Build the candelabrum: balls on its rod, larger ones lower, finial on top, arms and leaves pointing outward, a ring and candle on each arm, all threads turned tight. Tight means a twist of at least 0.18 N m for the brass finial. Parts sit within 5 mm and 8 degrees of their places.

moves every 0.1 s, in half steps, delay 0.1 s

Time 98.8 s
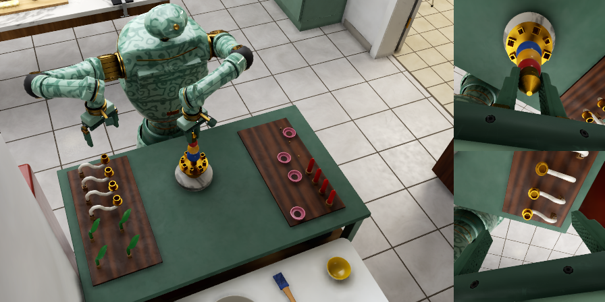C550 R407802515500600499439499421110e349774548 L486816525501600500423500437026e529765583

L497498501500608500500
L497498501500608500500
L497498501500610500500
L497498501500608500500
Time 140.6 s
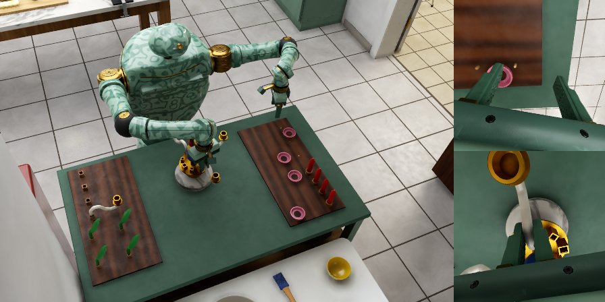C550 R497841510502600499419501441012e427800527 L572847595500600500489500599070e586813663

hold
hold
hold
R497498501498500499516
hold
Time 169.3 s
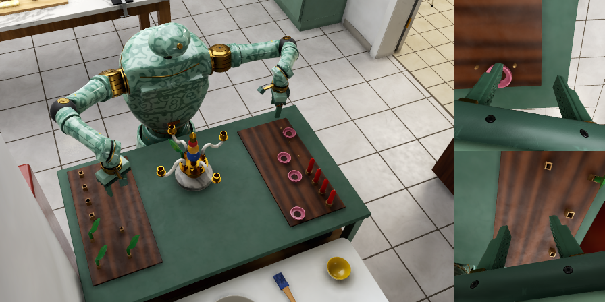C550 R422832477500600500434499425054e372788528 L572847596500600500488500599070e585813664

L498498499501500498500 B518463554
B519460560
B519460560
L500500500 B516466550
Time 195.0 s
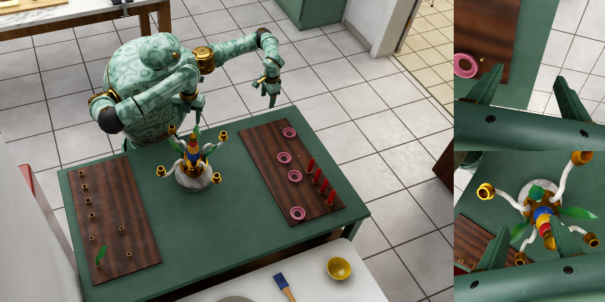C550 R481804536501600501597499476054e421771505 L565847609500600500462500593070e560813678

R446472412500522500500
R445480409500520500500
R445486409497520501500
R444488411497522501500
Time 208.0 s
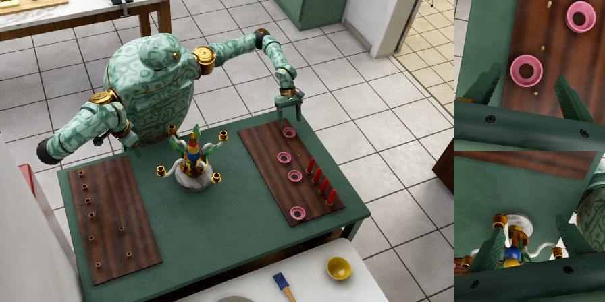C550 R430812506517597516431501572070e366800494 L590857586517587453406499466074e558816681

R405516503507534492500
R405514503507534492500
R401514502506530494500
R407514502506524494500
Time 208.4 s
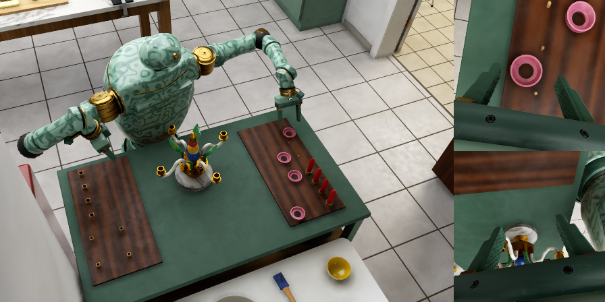C550 R409815507528595515451501587070e344809507 L589857586516587453406499466074e558816681

R428512502503516497500
R449508501
R473504500499502502500e483500526
hold
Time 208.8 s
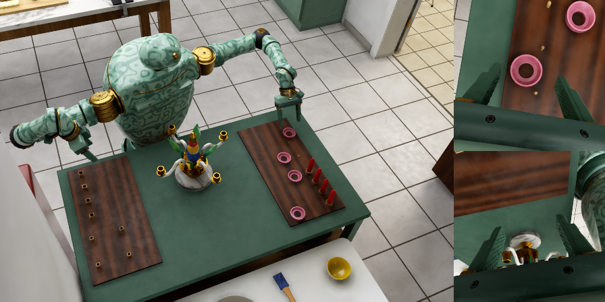C550 R395817507532594514460500592070e331814522 L589857586517587453406500466074e558816681

hold
hold
hold
hold
L502516494
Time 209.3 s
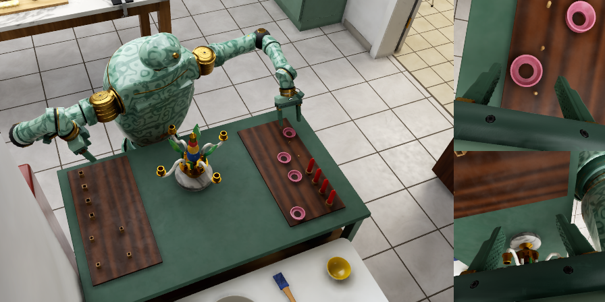C550 R395817507531594514460500592070e330814523 L589857586517587453406500466074e558816681

L506536489501498498500
L506546489
L505546491
L501542496
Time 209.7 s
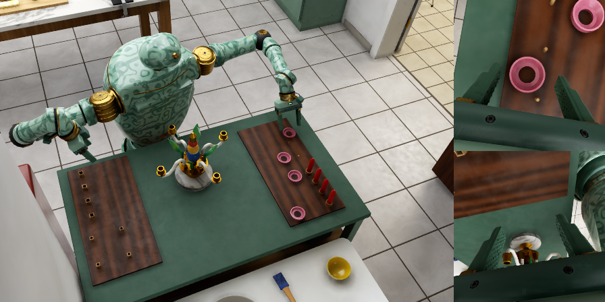C550 R395817507531594514460500592070e330814523 L590863584518587453406500465074e559817679

L500532500
L500518500
hold
hold
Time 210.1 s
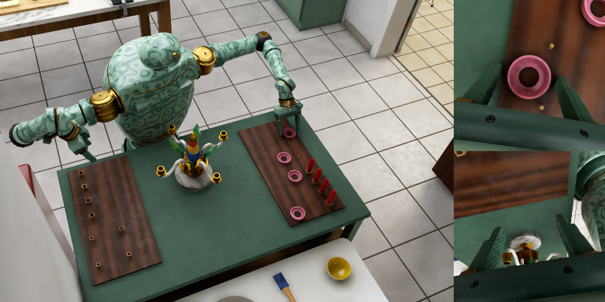C550 R395817507531594514460500592070e330814523 L591870583518587453406500465074e559818678

L499498502500500500460
L499498502500500500460
L499498502500500500460
L500498500500500500490
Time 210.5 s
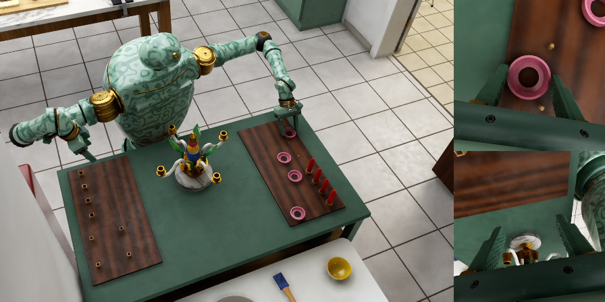C550 R395817507531594514460500592070e330814523 L591871583518587453406500465057e559818678

L498498499500500500490
L498500499500500500490
L499500502
hold
L499496502
L500486500
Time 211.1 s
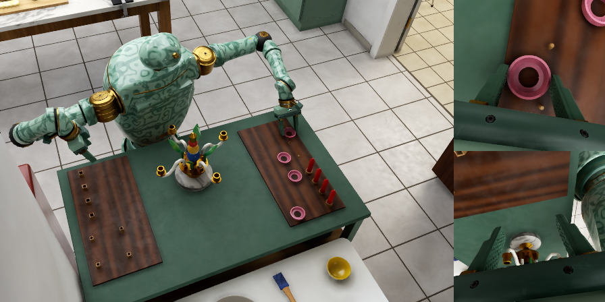C550 R395817507531594514460500592070e330814523 L591871583517587453406500465057e559818678

L500474500
L500470500
L498472499
L498484499
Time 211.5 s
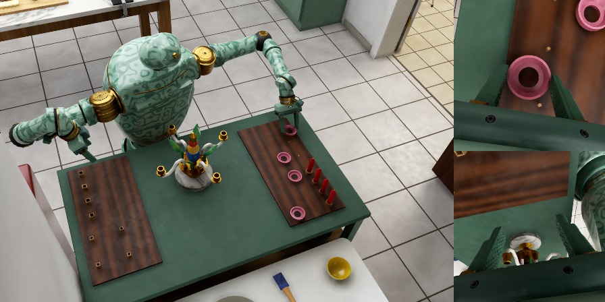C550 R395817507531594514460500592070e330814523 L591866583518587453406500465057e559817679

hold
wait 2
L499498502
L497486501
L496462499
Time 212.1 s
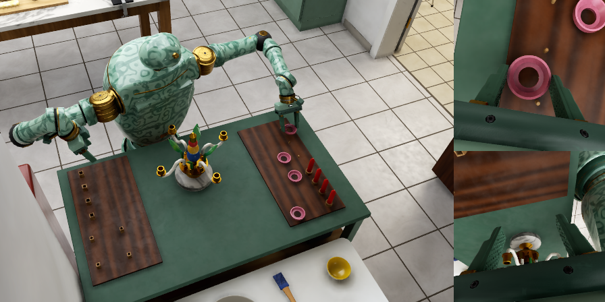C550 R395817507531594514460500592070e330814523 L590864583517587453406500465057e559817679

L488436492500502500500
L472416483500504500500
L460406475500506500500
L453404470500508500500e519484466
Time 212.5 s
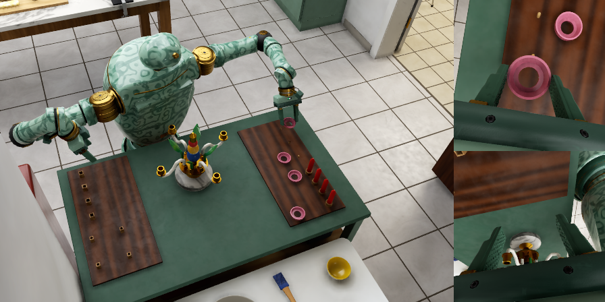C550 R395817507531594514460500592070e330814523 L586849581517587453406500467057e560816677

L448408467500510500500e520478458
L444410465500510500500
L442416465499510502500
L439418462499510502500
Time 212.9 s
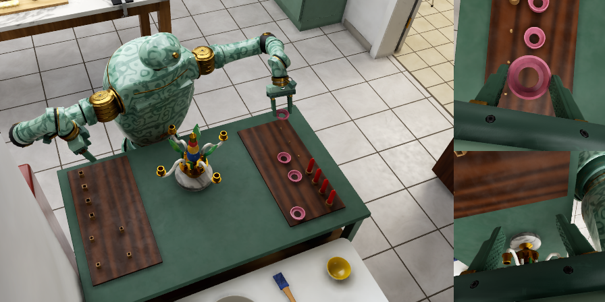C550 R395817507531594514460500592070e330814523 L575829574514587452404501473057e564812668

L434422458500510500500
L426428455500510500500
L423436452500510500500
L420442449500508500500
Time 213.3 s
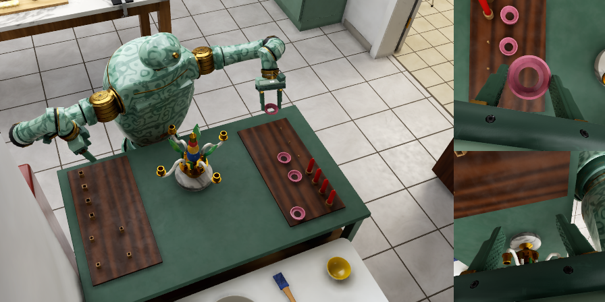C550 R395817507531594514460500592070e330814523 L560813564510587451402500480057e568805654

L416452448498508499500
L412458447497510501500
L412464447499510502500
L410472446500510500500
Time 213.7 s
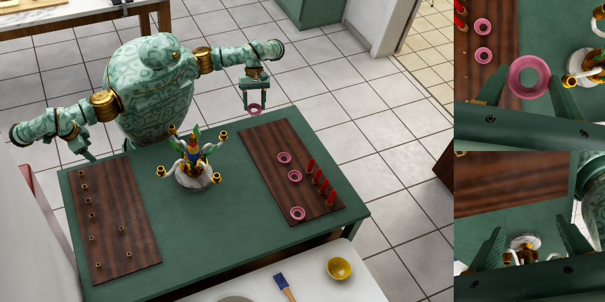C550 R395817507531594514460500592070e330814523 L541803553507587451401500487057e567796636

L406478445498510499500
L407482443497510501500
L409486444499510502500
L407488443500510500500
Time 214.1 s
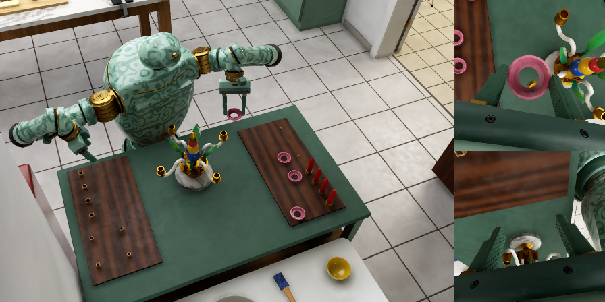C550 R395817507531594514460500592070e330814523 L521799540503587450400500494057e562789617

L407490443498510499500
L407492443497510501500
L407498443497510501500
L407500443497510501500
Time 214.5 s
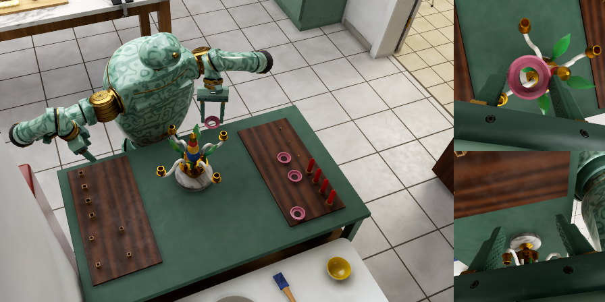C550 R395817507531594514460500592070e330814523 L501797528500587451400500501057e551783600

L409504444497510501500
L409510444498510499500
L410518446498510499500
L410526446497510501500
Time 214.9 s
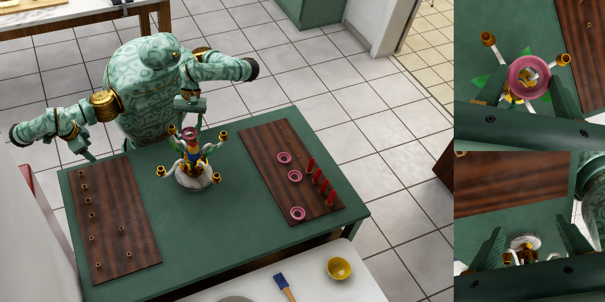C550 R395817507531594514460500592070e330814523 L480799515496587451400501509057e537781585

L416540448497508501500
L425556453497508501500
L439572460497508501500
L455588471497506501500e476562463
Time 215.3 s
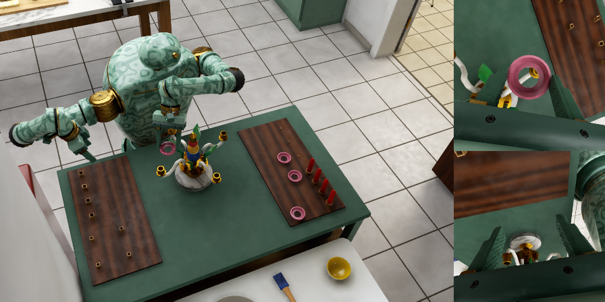C550 R395817507531594514460500592070e330814523 L462810505493587451401500515057e523785574

L472584483
L488568492500502500500
L496542499500502500500
L499518502
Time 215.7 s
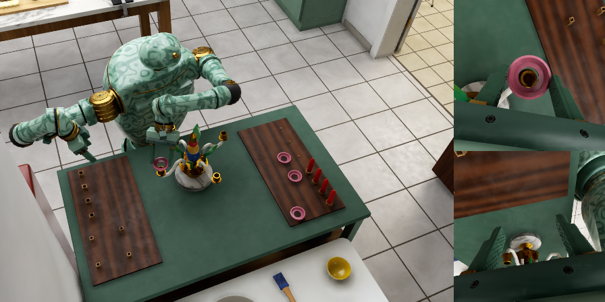C550 R395817507531594514460500592070e330814523 L457826501492587451401500517057e520796569

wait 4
L502498501
hold
hold
hold
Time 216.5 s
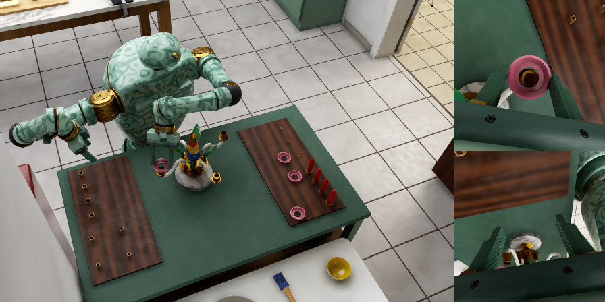C550 R395817507531594514460500592070e330814523 L457827501491586450402500517057e520797568

L499502502
L497504503503500499500
L495506503
L495508503503500499500
L497510503501500498500
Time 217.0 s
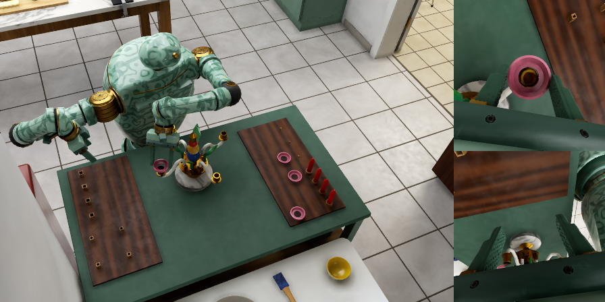C550 R395817507531594514460500592070e330814523 L457828501492587451402500517057e520797568

L499510502
L499510502
L499510502
L502508501
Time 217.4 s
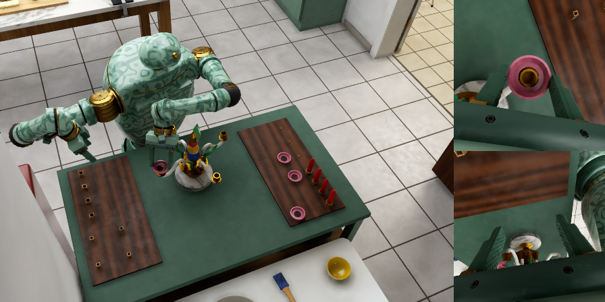C550 R395817507531594514460500592070e330814523 L456830502493587452402501517057e519798568

L502508501
L499510502
L499510502
L499510502
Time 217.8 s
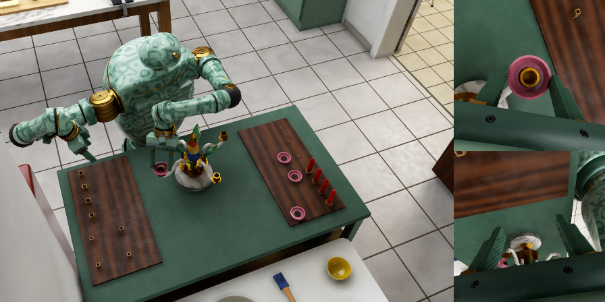C550 R395817507531594514460500592070e330814523 L457833502493587452401501517057e520800568

L499510502
L499510502
L500510500
L500506500
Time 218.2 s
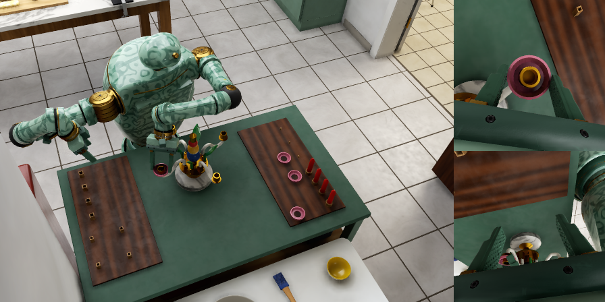C550 R395817507531594514460500592070e330814523 L456835502493587452402501517057e520801567

hold
hold
L499500502500500500516
hold
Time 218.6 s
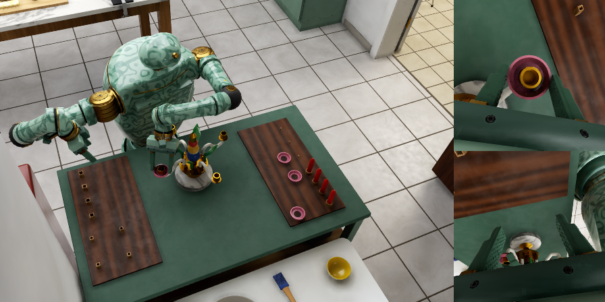C550 R395817507531594514460500592070e330814523 L457836502493587452402501517057e520802567

hold
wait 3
L501494503
L501476509
L501452515
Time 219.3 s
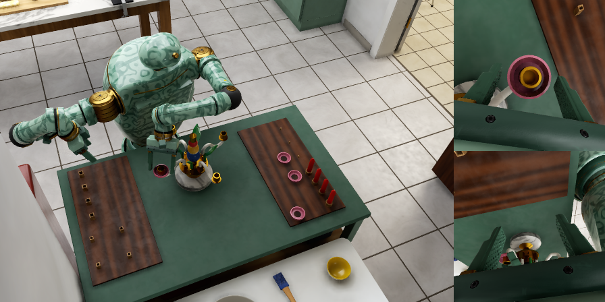C550 R395817507531594514460500592070e330814523 L457836502493587452402501517073e521802567

L503426522500498500500
L508410528500496500500
L515402532500492500500
L525402533500486500500
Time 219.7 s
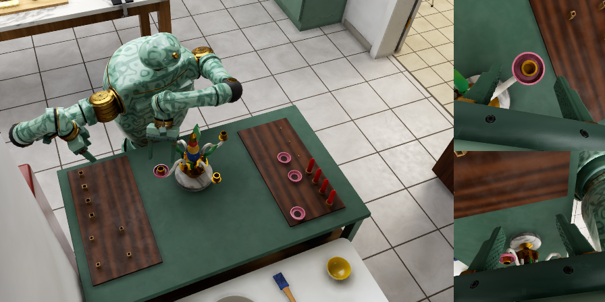C550 R395817507531594514460500592070e330814523 L458821506493587451401501516073e521792570

L537408535500482500500e507444530
L551418537500480500500
L572444538500480500500
L589468537500480500500
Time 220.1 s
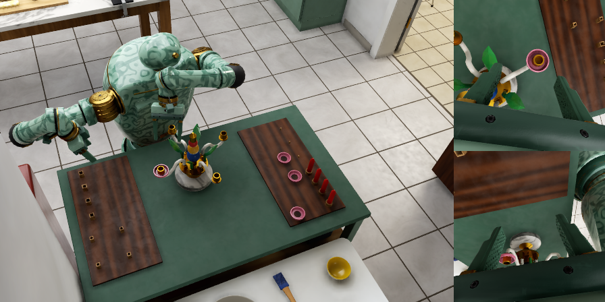C550 R395817507531594514460500592070e330814523 L464804512498587451400501505073e523780577

L601492532502480501500
L604508529503478499500
L602518528501478498500
L602522530500478500500
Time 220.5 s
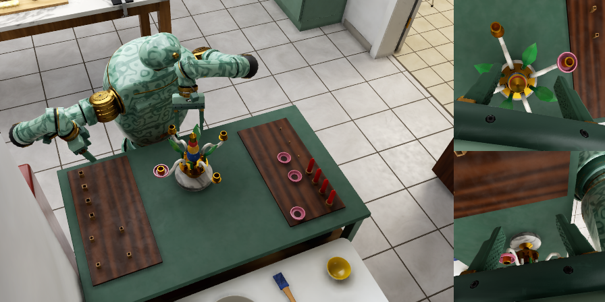C550 R395817507531594514460500592070e330814523 L486798520506587451401501488073e537778588

L602526530502480501500
L602528530503480499500e556528549
L600528530501480498500
L600530530500478500500
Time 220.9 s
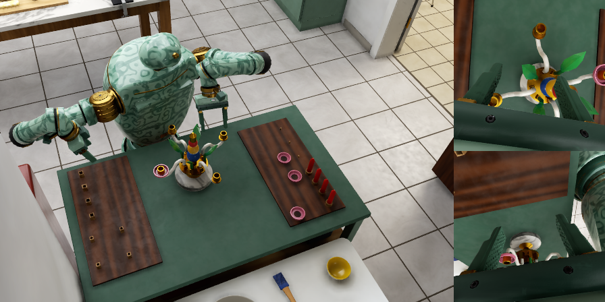C550 R395817507531594514460500592070e330814523 L508803527514587453404500473073e550783599

L600532530500478500500
L596534529501480498500
L596534529501480498500
L595536530500478500500
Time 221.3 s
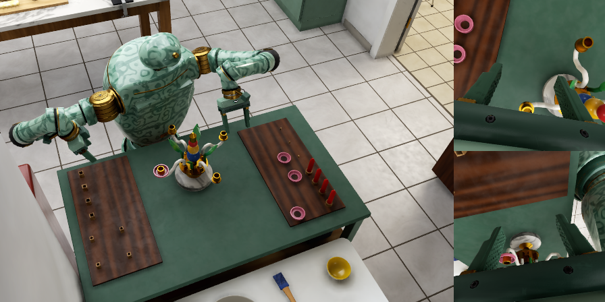C550 R395817507531594514460500592070e330814523 L530810533521587455409500458073e560789612

L595538530500478500500
L593540530500480500500
L594542528501480498500
L591546529501478498500
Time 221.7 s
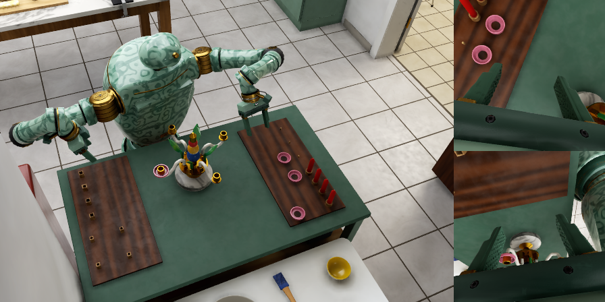C550 R395817507531594514460500592070e330814523 L551819539527587458417500445073e566796624

L588552528500478500500
L582558526500480500500
L572570523501480498500
L561580519501480498500
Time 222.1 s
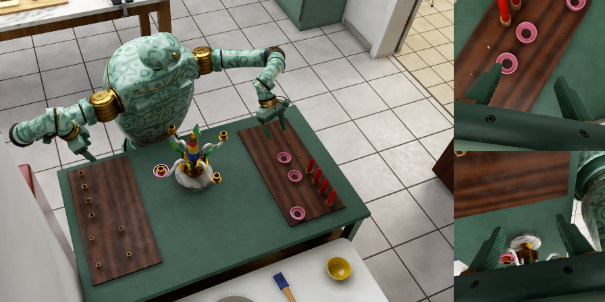C550 R395817507531594514460500592070e330814523 L570831545533587463426500432073e569804633

L544588514498484499500
L530592512498490499500
L515574507500494500500
L503552503
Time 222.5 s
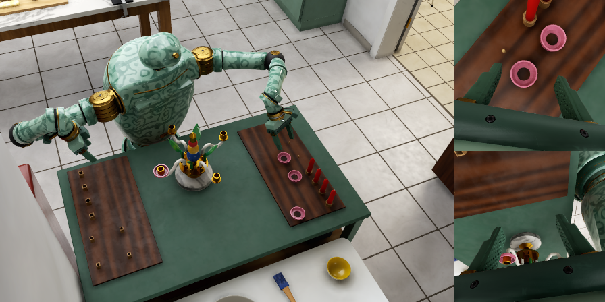C550 R395817507531594514460500592070e330814523 L580847548538587467434500425073e570814638

L499526502
hold
hold
hold
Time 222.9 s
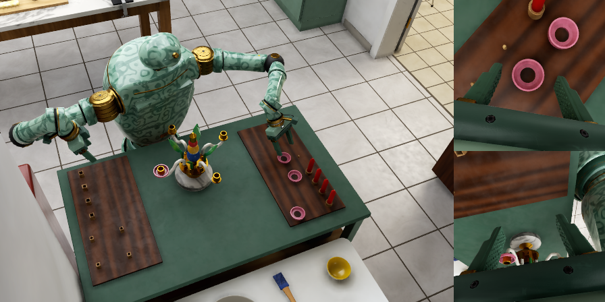C550 R395817507531594514460500592070e330814523 L582857549538587468436500423073e570817638

hold
L501516496
L500536494
L500546494
L499546496
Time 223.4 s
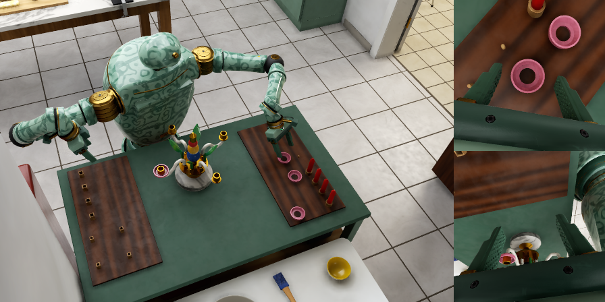C550 R395817507531594514460500592070e330814523 L582861548538587468436500423073e570819638

L500540500
L499532502
L500518500
hold
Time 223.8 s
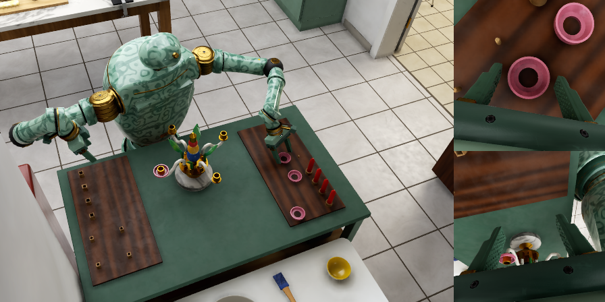C550 R395817507531594514460500592070e330814523 L582870547538587468436500423073e570823637

hold
L499498502501500498460
L499498502501500498460
L497498501500500500460
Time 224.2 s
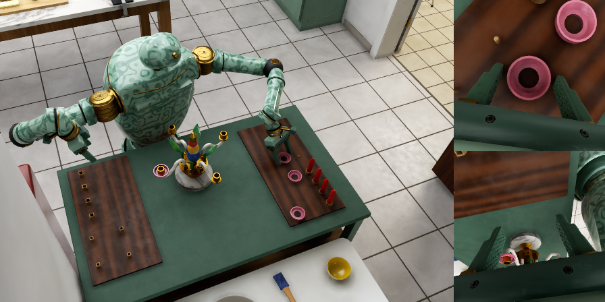C550 R395817507531594514460500592070e330814523 L582870547538587468436500423057e570823637

L498498499498500499490
L500498500498500499490
L499500502500500500490
hold
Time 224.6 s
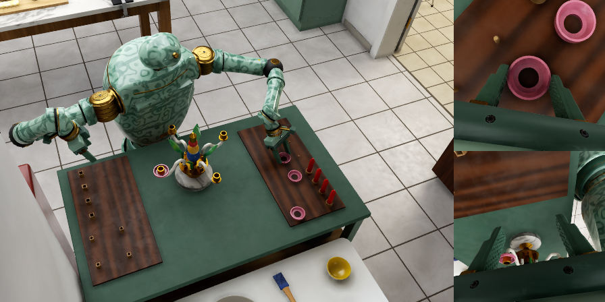C550 R395817507531594514460500592070e330814523 L582870547539586468436500423057e570823637

L500498500
L500496500
L500486500
L499474502
L499470502
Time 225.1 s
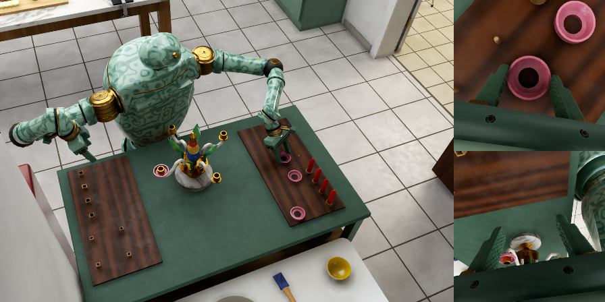C550 R395817507531594514460500592070e330814523 L582869547539586468436500423057e570823637

L500472500
L500484500
hold
hold
